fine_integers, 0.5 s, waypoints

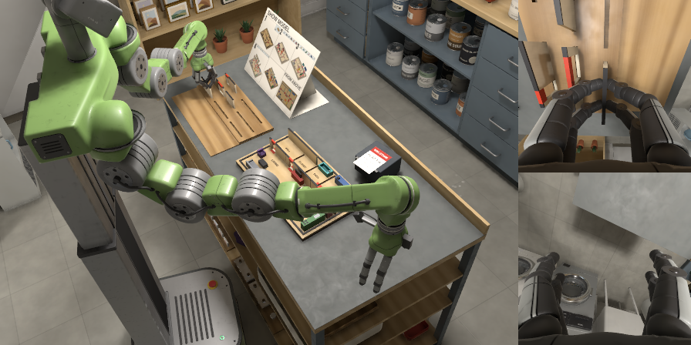R 624 -464 299, 0 0 -100, 76 64 0, 126, tips 18 -74 147, 18 74 147, -18 74 147, -18 -74 147. L 315 717 68, 0 0 -100, -97 -26 0, 1, tips 19 8 146, 18 -8 146, -18 -9 146, -18 8 146. Base. Camera 281 -1066 1353, 8 68 -73, 97 -22 -10
62364,-46399,29882,-13252,-28483,-33,12610,1842,-7383,14667,1842,7365,14673,-1842,7365,14673,-1842,-7365,14673,31533,71712,6841,-24936,19094,-22,53,1855,808,14556,1842,-845,14592,-1842,-884,14558,-1843,779,14583,0,0,0

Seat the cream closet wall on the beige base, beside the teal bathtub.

62363,-46394,29883,-13254,-28489,-25,12610,1842,-7381,14669,1842,7362,14675,-1842,7362,14674,-1842,-7362,14675,34306,66168,13486,-23512,20837,28,0,1863,-356,13957,1842,955,13683,-1842,817,13757,-1842,-1018,13669,3,-6,-1
